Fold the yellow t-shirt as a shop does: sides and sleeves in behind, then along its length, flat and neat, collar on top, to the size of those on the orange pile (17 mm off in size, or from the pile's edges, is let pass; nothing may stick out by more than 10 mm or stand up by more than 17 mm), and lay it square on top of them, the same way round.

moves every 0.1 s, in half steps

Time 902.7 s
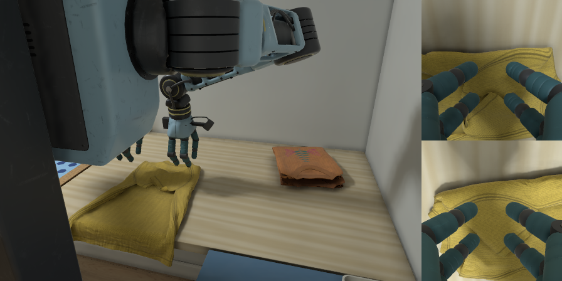C523 R481598447504599512471512405026t519479631i519521631m481521631r481479631e542515407 L438598455502599510528490595026t519521631i519479631m481479631r481521631e364520447

R489514597517500497500 L550510591518500493500
R489518589516500496500 L549514587517500495500
R492520581516500496500 L546520578517500495500
R494520568516500496500 L539522568516500496500
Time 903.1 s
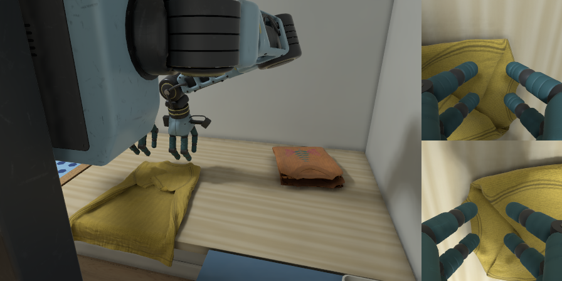C523 R480602465507597521472522407026t519479631i519521631m481521631r481479631e534518412 L448601472506598520528479594026t519521631i519479631m481479631r481521631e372522449

R495520558514500497500 L532522558516500496500
R497520545514500497500 L525522546516500496500e534510503
R500522534511500497500 L519522537513500496500
R503524525511500497500 L512524527513500496500
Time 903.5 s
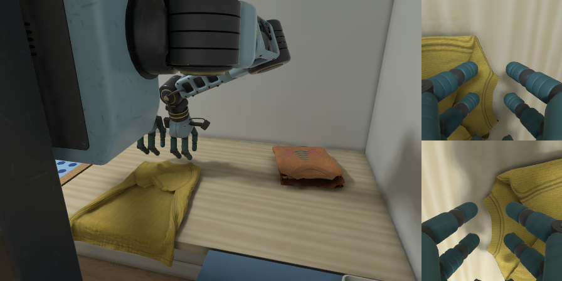C523 R479605473508596527472529408026t519479631i519521631m481521631r481479631e529520414 L452604480508596527527472592026t519521631i519479631m481479631r481521631e378524449

R504526518509500497500 L508526520510500496500
R504530513509500497500 L506530514509500497500
R503534509507500499500 L504536510507500499500
R500536503 L503538506507500499500
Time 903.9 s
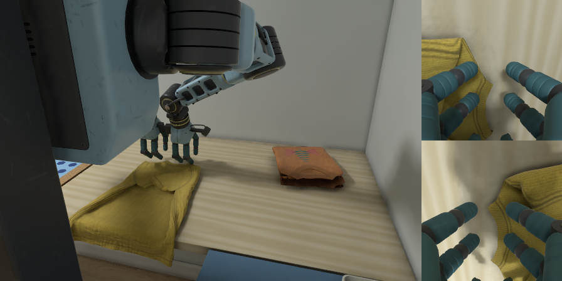C523 R480610476510594532473533410026t519479631i519521631m481521631r481479631e527523414 L454609484509594532527467591026t519521631i519479631m481479631r481521631e381527449

R500532500 L500534500
R501520499503500500500 L500522497
hold
hold
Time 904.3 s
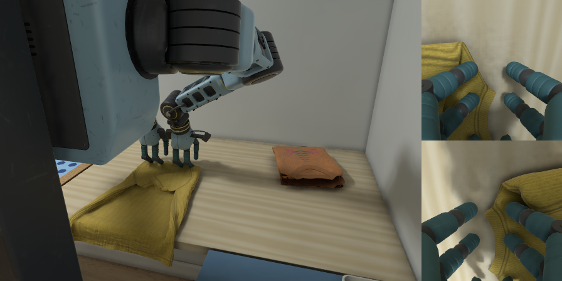C523 R480615477510594533473535410026t519479631i519521631m481521631r481479631e526526414 L454614484509594534526465590026t519521631i519479631m481479631r481521631e382530448

hold
R500500500 L500500500
R501502501 L500502503
R501502504 L501502504
R503500509 L503500509
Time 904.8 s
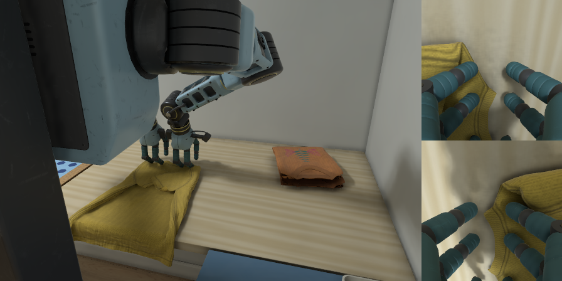C523 R480615477510594533473535410026t519479631i519521631m481521631r481479631e526526414 L454615485510594533526465590026t519521631i519479631m481479631r481521631e382530448

R504500513i500500501 L503498511
R506500514 L504498516
R505500517 L505498517
R507500518 L505498520
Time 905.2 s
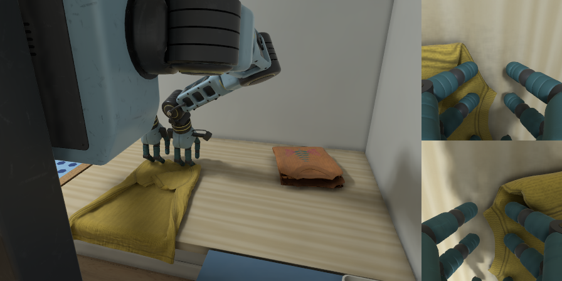C523 R481615480510594533473534410025t519479631i519520631m481521631r481479631e525527415 L455615487510594533526465590026t519521631i519479631m481479631r481521631e383530448

R507500521 L505500520
R507500521 L507500521
R505500520i500501500 L505500520
R505500517 L505498517
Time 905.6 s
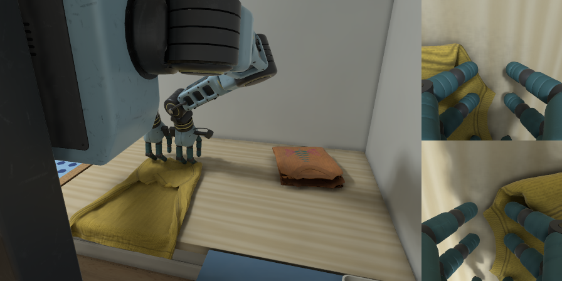C523 R482615483510594533473534410025t519479631i519520631m481521631r481479631e523527415 L456615491510594533526465590026t519521631i519479631m481479631r481521631e386530448

R506500514 L504498516
R504500513i500502501 L504498513
hold
hold
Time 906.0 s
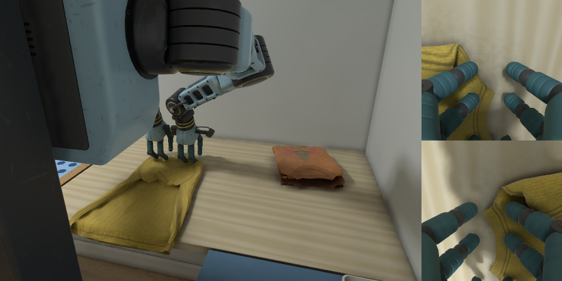C523 R483615486510594533473534410026t519479631i519521631m481521631r481479631e521528415 L457615494510594533526465590026t519521631i519479631m481479631r481521631e387531448

R500500500
hold
hold
hold
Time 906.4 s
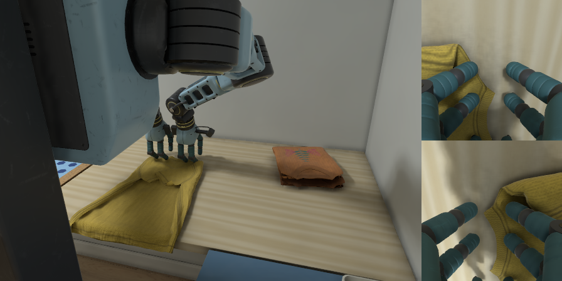C523 R483615486510594533473534410026t519479631i519521631m481521631r481479631e521528415 L457615494510594533526465590026t519521631i519479631m481479631r481521631e387531448

Ri500501500
hold
hold
R500500497
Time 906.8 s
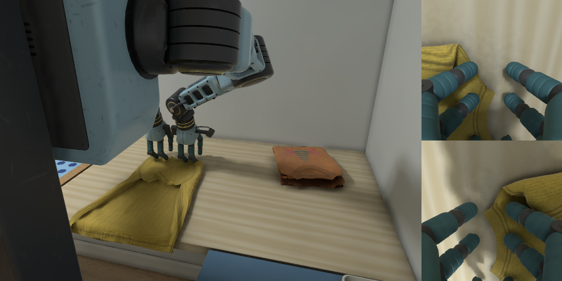C523 R483615486510594533473534410026t519479631i519521631m481521631r481479631e521528415 L457615494510594533526465590026t519521631i519479631m481479631r481521631e387531448

hold
hold
hold
hold
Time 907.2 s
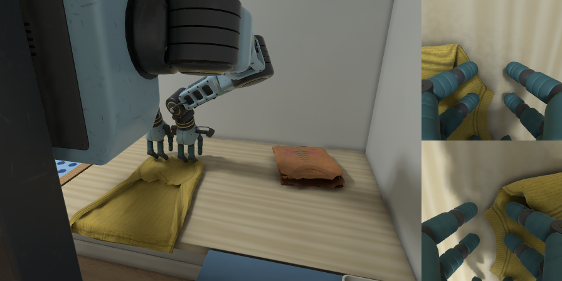C523 R483615486510594533473535410026t519479631i519521631m481521631r481479631e521528415 L457615494510594533526465590026t519521631i519479631m481479631r481521631e387531448

hold
hold
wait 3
R501500501 L501498501
R503500506 L503498506
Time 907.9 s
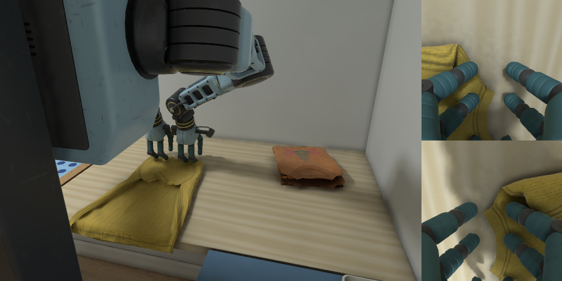C523 R483615486510594533473535410026t519479631i519521631m481521631r481479631e521528415 L457615494510594534526465590026t519521631i519479631m481479631r481521631e387531448

R504500513 L503498511
R506500514i500501501 L506500514
R507500518 L505500517
R508500520 L507500518
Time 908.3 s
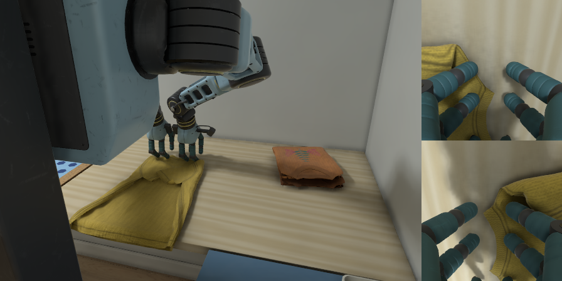C523 R484615489510594533473534410026t519479631i519521631m481521631r481479631e520528416 L458615497510594533526465590026t519521631i519479631m481479631r481521631e389531448

R507500524 L507498524
R507500527 L507498527
R510500530 L508498528
R510500530 L508498531
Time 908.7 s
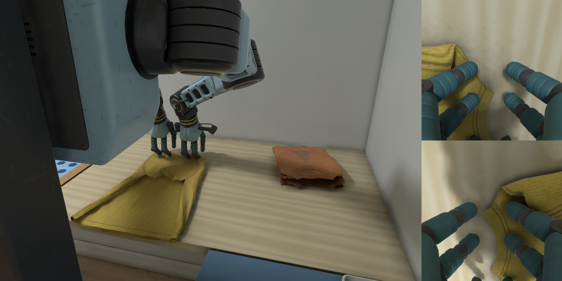C523 R485615493510594533473534410026t519479631i519521631m481521631r481479631e516530416 L459614501509594533526465590026t519521631i519479631m481479631r481521631e393532448

R510500530 L510498530
R510500530 L508498528
R510500527 L508498526
R507500524i500501500 L507498524
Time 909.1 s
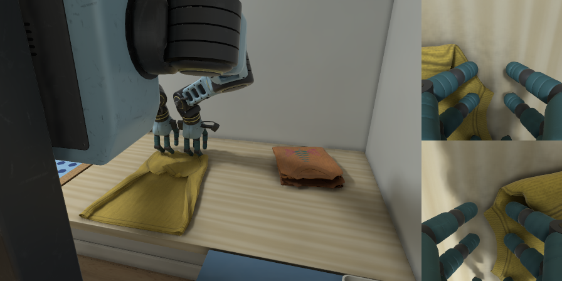C523 R487615498509594533473534410026t519479631i519521631m481521631r481479631e511531417 L460614506510594533526465590026t519521631i519479631m481479631r481521631e398532446

R507500521 L505498520
R505500517 L504498516
R504500513 L504498513
R504498510 L501498510
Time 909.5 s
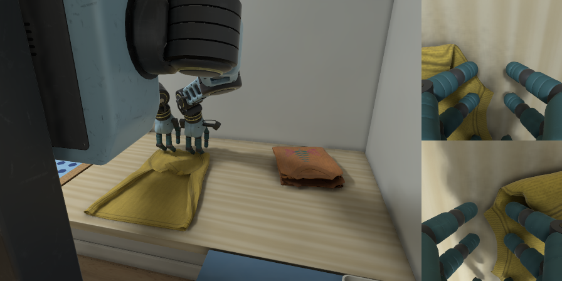C523 R488615503509594533473534410026t519479631i519521631m481521631r481479631e505533417 L462614510510594533526465590026t519521631i519479631m481479631r481521631e403533445

L500498506
hold
hold
L500498497
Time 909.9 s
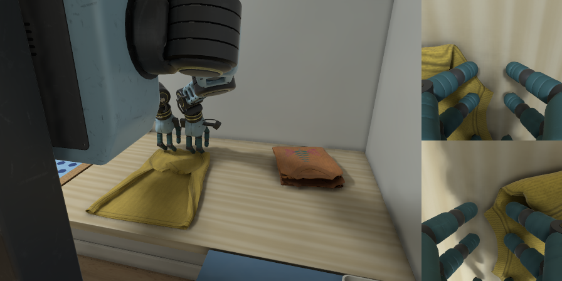C523 R488615504509594533473534410026t519479631i519521631m481521631r481479631e502533417 L462614511510594533526465590026t519521631i519479631m481479631r481521631e404533445

hold
hold
R500486494500500500500t500501500i500499500m500498500r500501500 L499482496t500499500m500501500r500499500
R500474494m500499500 L497468494499500501500t500496499i500506499m500506498r500493498
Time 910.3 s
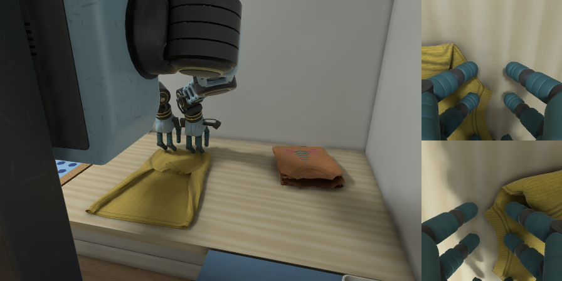C523 R488614504510594533473534410026t519479631i519521631m481520631r481479631e503533417 L462613511510594533526465590026t519521631i519479631m481479631r481521631e404533445

R500462492497500500500 L497456491496498501500t500499500i500500501m500501500r500499500
R497460489 L497456489496496501500i500500501
R497460483494504503500 L492460483493490501500
R496464479493510504500 L486462477492482500500
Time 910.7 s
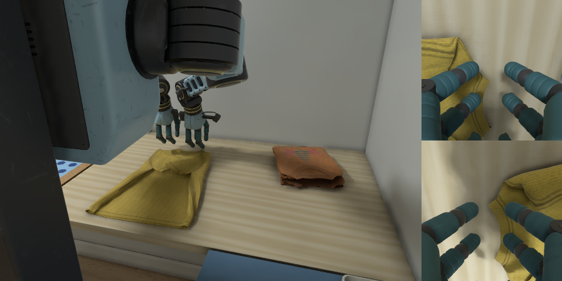C523 R488608502510595531472532410024t519480631i519520631m481520631r481480631e509529418 L461606510508595531523468592024t519520631i519480632m481481631r481519631e400529447

R492466466490516504500 L472466469487476501500
R486468452489522506500 L464466460486472500500i500500499
R479468433486524506500 L450470451484468501500
R478472421484526507500 L443472447484464501500
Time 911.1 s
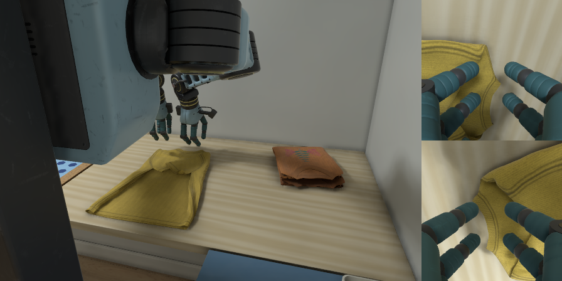C523 R485602494510597523459525412024t519480631i519520631m481520631r481480631e515525418 L454601503503597524507475597024t519520631i519480631m481480631r481520631e392526449

R478478418484528507500e535476496 L443476447483460500500e446480508
R478486421484530507500 L447480451483458500500
R477494428486532508500 L451482456483456497500
R478498435487532510500 L455486460486456497500
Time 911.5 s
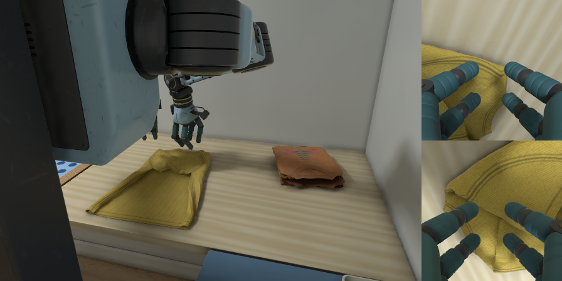C523 R481600481509599514443517419024t519480631i519520631m481520631r481480631e522521417 L445597495499599516483484597024t519520631i519480631m481480631r481520631e382522450

R478502440487532510500 L458488463487458496500
R479502445487532510500 L461490466487460496500
R481502452490530510500 L465490470487462496500
R482502459491526508500 L469492474489464497500
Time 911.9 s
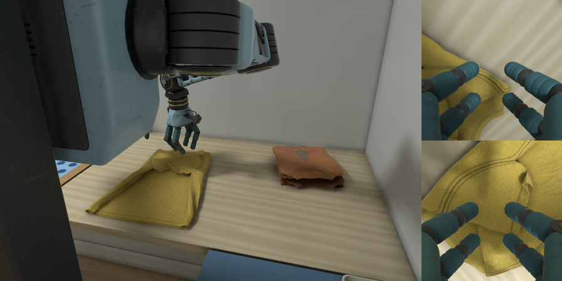C523 R477600472505600507429508431024t519480631i519520631m481520631r481480631e525521416 L438596490499600509459492591024t519520631i519480631m481480631r481520631e374522449

R485504464493524507500 L475494477489468497500
R485504467493520507500 L478496480492472497500
R488506473494518506500 L482496484492476497500
R489504477494516506500 L485496487494478497500
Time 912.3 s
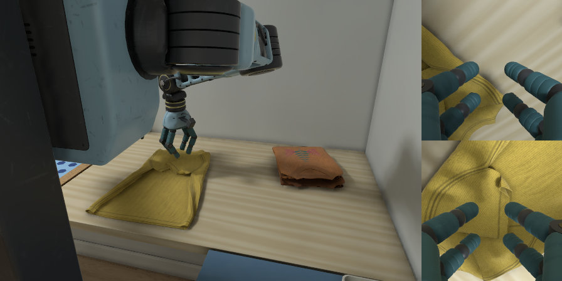C523 R474601467502600503420503440024t519480631i519520631m481520631r481480631e526522415 L434595487499600503445497583024t519520631i519480631m481480631r481520631e370522448

R492504480496514504500 L489498489494482497500
R493504484497512503500 L490498490496484499500
hold
R497500494499504501500
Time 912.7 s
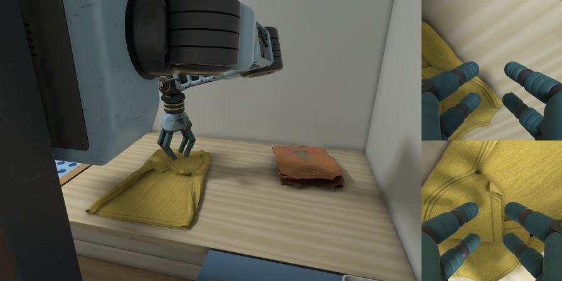C523 R473602465500600501417501445024t519480631i519520631m481520631r481480631e527523415 L433595485500600501438500578024t519520631i519480631m481480631r481520631e368522448

hold
hold
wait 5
R501504499
R501508499
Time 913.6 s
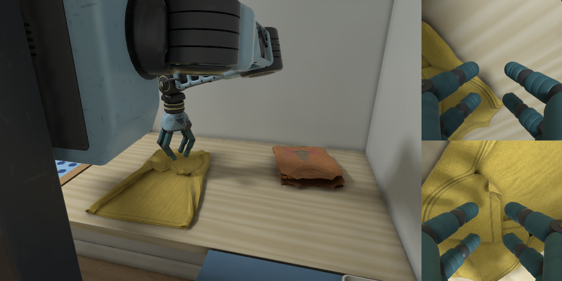C523 R473602465500600500416500445024t519480631i519520631m481520631r481480631e527523415 L433595485500600501438500578024t519520631i519480631m481480631r481520631e368522448

R503514500500498500500
R503516500501498501500
R504522501501496501500
R506524500
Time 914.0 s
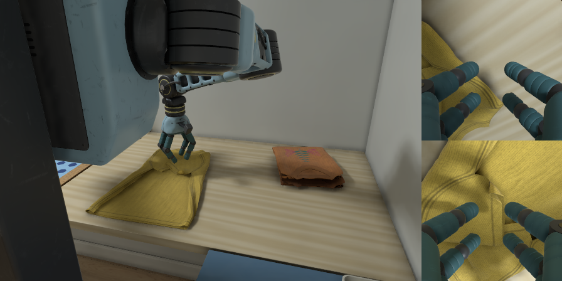C523 R473605465499600501417500444024t519480631i519520631m481520631r481480631e526525414 L433595485500600501438500578024t519520631i519480631m481480631r481520631e368522448

R504528501503496500500
R503530500
R503530500504496501500
R501528499
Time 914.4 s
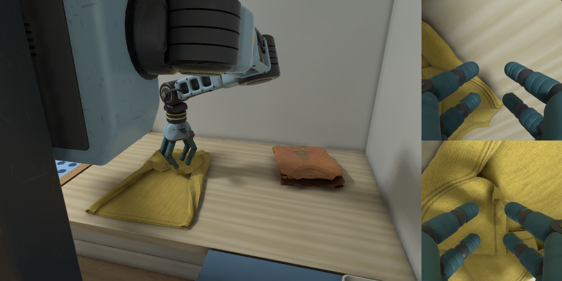C523 R474610466499600502418500443024t519480631i519520631m481520631r481480631e525527414 L433595485500600501438500578024t519520631i519480631m481480631r481520631e368522448

R501524499
R500522497 L501498496
R500518497
R500512497
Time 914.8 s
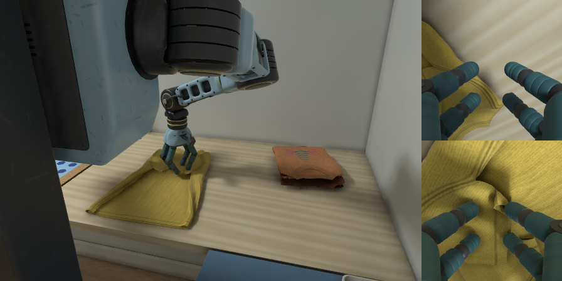C523 R474615466498600503419500442024t519480631i519520631m481520631r481480631e524529414 L433595485500600501438500578024t519520631i519480631m481480631r481520631e368522448

hold
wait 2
Rt500501500i500499500m500499500r500501500
Rt500507498i500489497m500489497r500511497
R501500499t500514495i500480492m500479492r500520492
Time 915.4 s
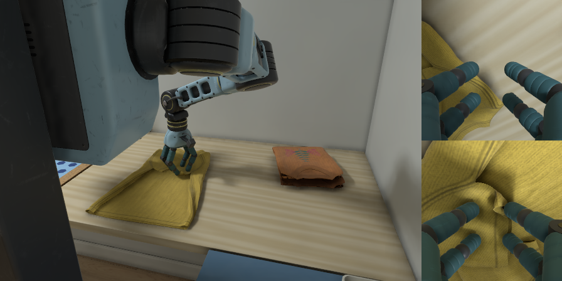C523 R474615466498600503419500442020t519482631i519518631m481517631r481482631e524530414 L433595485500600501438500578024t519520631i519480631m481480631r481520631e368522448

Rt500516494i500476490m500476489r500524490
R500500497i500485493m500484493r500516493
Rt500505499i500493498m500491497r500509497
Rr500510497
Rt500508497i500488495m500486493r500514494
Rt500512495i500483491m500481490r500519490
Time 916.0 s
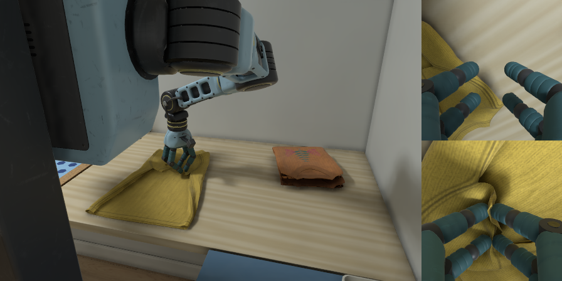C523 R474616466498600503419500442000t519491628i519506627m481507628r481492628e524530414 L433595485500600501438500578024t519520631i519480631m481480631r481520631e368522448

Rt500520489i500472481m500470479r500529480
Rt500522487i500470478m500467476r500532477
Rt500523486i500468476m500466474r500534475
Ri500468475m500465473r500534473
hold
Rt500524485
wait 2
R503494497
R503490497
R504484499500502500500
R506480497499504499500
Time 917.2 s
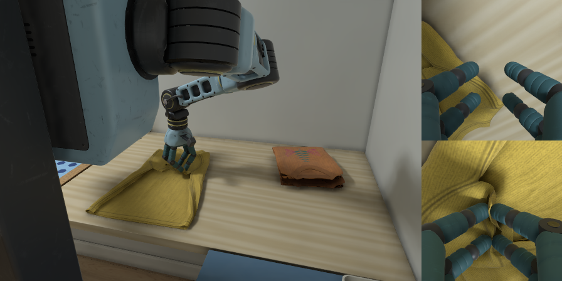C523 R475614466499600503418500442000t519491628i519506627m481507628r481492628e525529414 L433595485500600501438500578024t519520631i519480631m481480631r481520631e368522448

R509476497499506499500
R511474497499506499500
R516474499497508500500
R518474499497510500500
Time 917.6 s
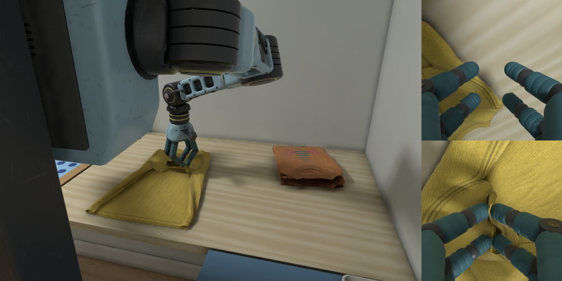C523 R477610466499600501416500446000t519491628i519506627m481507628r481492628e527527414 L433595485500600501438500578024t519520631i519480631m481480631r481520631e368522448

R518478496499510499500
R518482496499508499500
R516486496499506499500
R513488496499506499500
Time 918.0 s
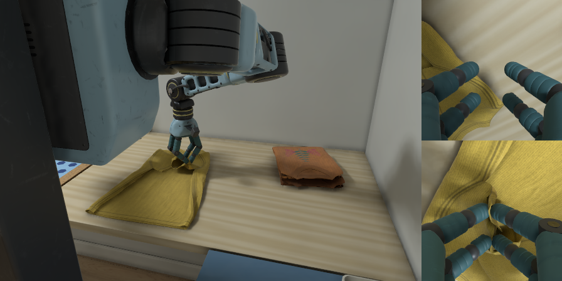C523 R479607466500600501414500450000t519491628i519506627m481507628r481492628e529525413 L433595485500600501438500578024t519520631i519480631m481480631r481520631e368522448

hold
R504496499500502500500
hold
hold
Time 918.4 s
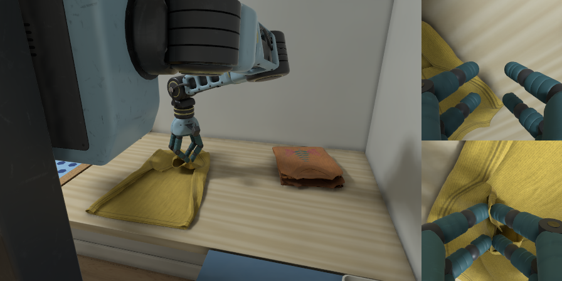C523 R480606466500600500413500451000t519491628i519506627m481507628r481492628e530525413 L433595485500600501438500578024t519520631i519480631m481480631r481520631e368522448

hold
hold
R506496497500502503500 L507500496500498500500
R510492499501504504500 L513500493
R516488499501506504500 L520500492500496500500
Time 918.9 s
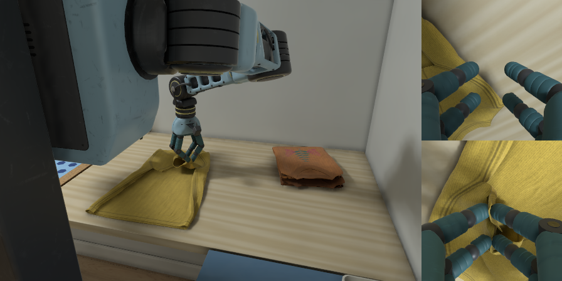C523 R481606466499600501412499452000t519491628i519506627m481507628r481492628e531525412 L434595485500600500437500578024t519520631i519480631m481480631r481520631e369522448

R518486499500506506500 L524500490500496500500
R523484497501506507500 L531502489500494500500
R527484499501508510500 L535504488500494500500
R531484497501510510500 L541506488500494500500
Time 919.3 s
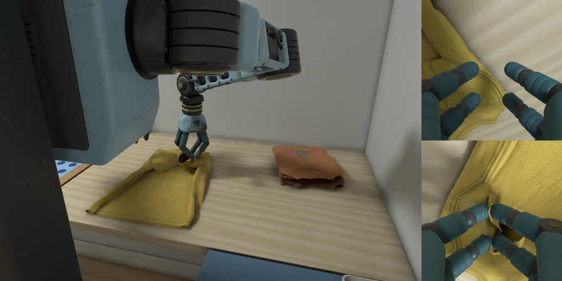C523 R485603466494600502410495456000t519491628i519506627m481507628r481492628e535524410 L440596483500600500434500576024t519520631i519480631m481480631r481520631e372523449

R534486498500512511500 L545508486500492500500
R537488498501512513500 L548510484501492499500
R538492496503512514500r500534474 L550512482501492499500
R540496495503512514500 L551514484501492499500
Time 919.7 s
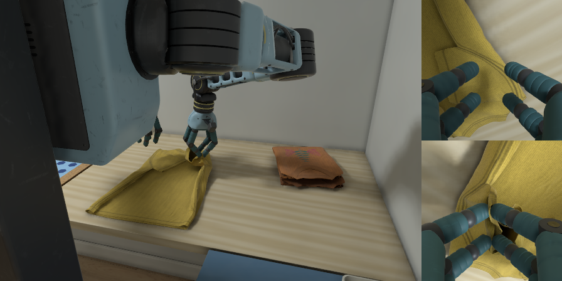C523 R491601465487599503408489462000t519491628i519506627m481507628r481492628e542524406 L448598481500600501431500572024t519520631i519480631m481480631r481520631e379524449

R538498493501512516500 L551516484500494500500
R538500493501510516500i500467475 L550518485500494500500
R535502493501510516500 L545518486500494500500
R533504493501508513500 L541518488
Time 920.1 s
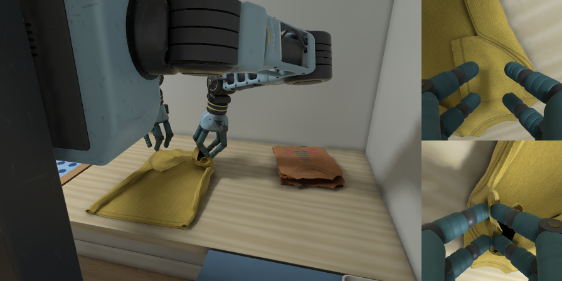C523 R497602465478597505407481468000t519491628i519506627m481507628r481492628e548525400 L456601478500600500428500570024t519520631i519480631m481480631r481520631e387527449

R527504493501508513500 L535518490501496499500
R523506492501506510500 L531516492501496499500
R518506493500506508500 L524514493
R516506493501504507500 L521512493500496500500
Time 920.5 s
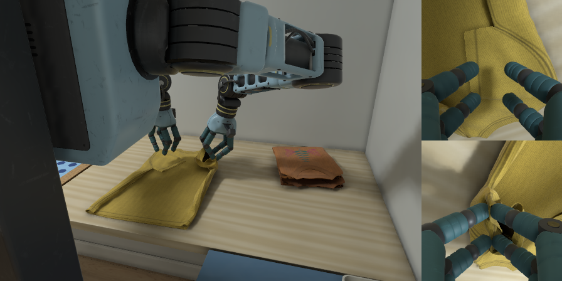C523 R502603464472596507407475472000t519491628i519506627m481507628r481492628e551526396 L462604477500600501427500568024t519520631i519480631m481480631r481520631e393529449

R513504496501504507500 L517510495
R507502496 L510506496
R503500497 L504502496
hold
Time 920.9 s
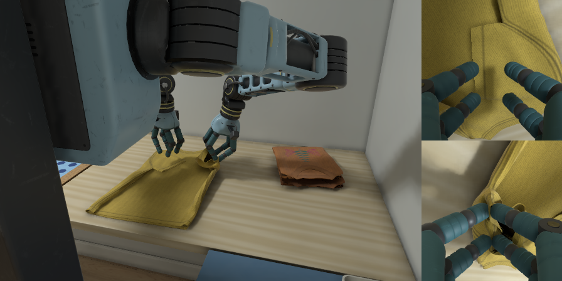C523 R503603463470595508408473473000t519491628i519506627m481507628r481492628e553526394 L464605477500600500426500567024t519520631i519480631m481480631r481520631e396529448

hold
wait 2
L497498500
R496498499
L496498499
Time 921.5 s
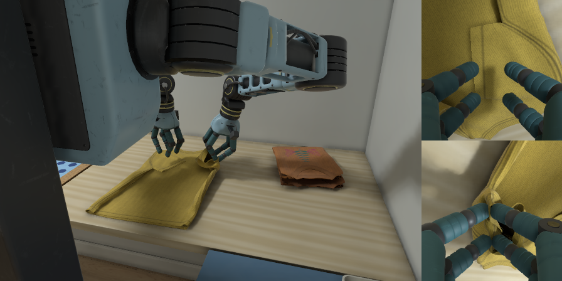C523 R503603463470595508408473473000t519491628i519506627m481507628r481492628e553526394 L464605477500600500426500567024t519520631i519480631m481480631r481520631e396529448

L496500499
hold
hold
hold
R500498497 L500502497
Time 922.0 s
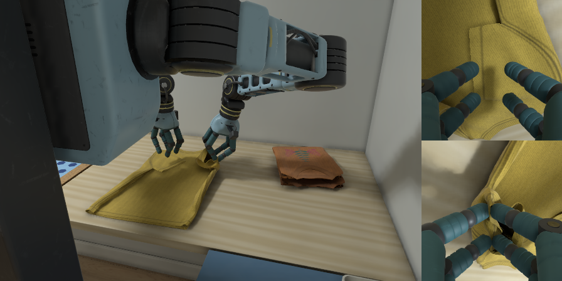C523 R503603463470595508408473473000t519491628i519506627m481507628r481492628e552526394 L464605477500600500426500567024t519520631i519480631m481480631r481520631e395529448

R500496497 L500504497
R501494496499500501500 L503508497
R501492496499502501500 L503512497
R501490496 L504516496
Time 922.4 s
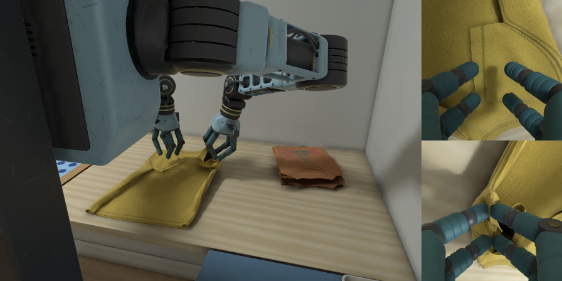C523 R503603463469595507408472473000t519491628i519506627m481507628r481492628e553526394 L464607477500600500426500567024t519520631i519480631m481480631r481520631e396530448

R504490496500502503500 L504518496
R504488496500502503500 L504522496
R506488494500502503500 L503524497
R503488494500502503500 L503524497
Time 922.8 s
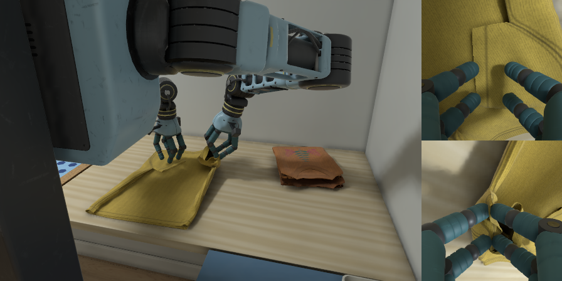C523 R504601463468594508408471474000t519491628i519506627m481507628r481492628e554526393 L465611476500600500426500567024t519520631i519480631m481480631r481520631e398532447

R503490494 L501522499
R501490496500502503500 L500518497
R503492497 L499516499
R503492497 L497512497
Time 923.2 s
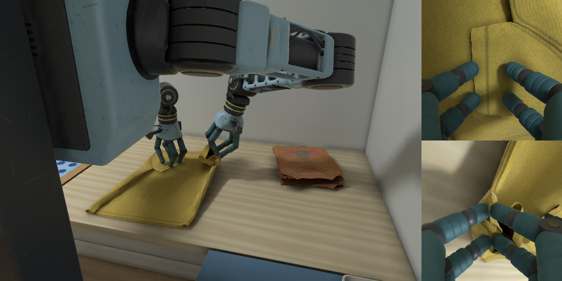C523 R505599462467594508408470475000t519491628i519506627m481507628r481492628e555525392 L466614476500600500426500567024t519520631i519480631m481480631r481520631e400534446

R500494497 L499510499
L499506499
hold
R499498499
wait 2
R499498499500502500500
